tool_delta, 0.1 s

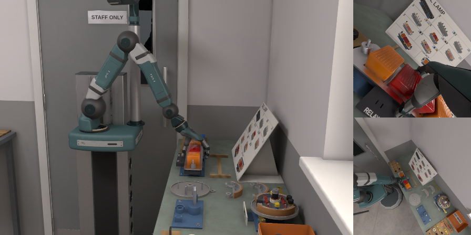R 87 592 1743, -1 100 -2, 100 1 -9, 92, tips 15 -7 125, 24 100 126, 6 101 125. Base. Camera 627, 0 23 97, 100 -1 0

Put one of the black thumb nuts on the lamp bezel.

R500500480500500500499t500499500m500500500 B500500500
